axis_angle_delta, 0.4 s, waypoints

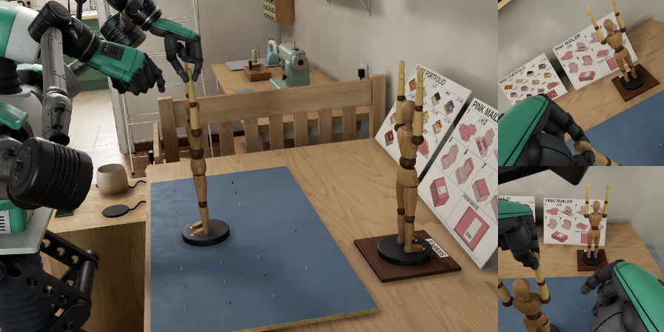R 334 -114 429, 20 54 -82, 94 -34 0, 47, tips 15 4 124, 15 89 125, 6 44 74, -10 41 66, -21 39 59. L 439 -36 427, 8 -10 -99, -100 -7 -7, 0, tips 17 -38 123, 17 -56 125, 6 -45 63, -10 -43 56, -22 -42 51. Base. Camera 385 -1271 679, 13 92 -36, 98 -16 -7

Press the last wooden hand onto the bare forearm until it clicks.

right position: 0.1 0.0 0.0; gripper: 4.7; thumb: 0.0 0.1 0.0; index: 0.0 0.0 0.0; middle: 0.0 0.0 0.1; ring: 0.0 0.0 0.0; little: 0.0 0.0 0.0
left position: 0.2 0.1 0.2; rotation: 0.57 0.82 -0.02 0.3; thumb: -0.1 -0.6 -0.2; index: 0.0 0.6 -0.2; middle: 0.0 0.1 0.0; ring: 0.0 0.0 0.0; little: 0.1 0.1 0.1
base: 0.0 0.0 0.0
